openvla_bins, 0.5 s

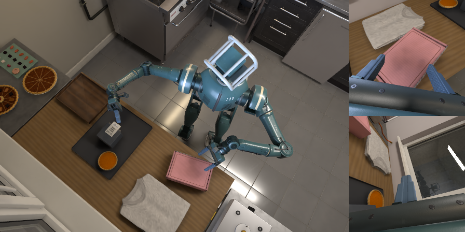R -323 26 1319, 28 90 -34, -8 -33 -94, 0. L 168 264 1318, -71 58 40, -28 -76 59, 93. Base. Camera 1492, 4 -38 -92

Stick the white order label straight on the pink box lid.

106 105 158 136 140 161 0 128 128 128 128 128 128 214 128 128 128
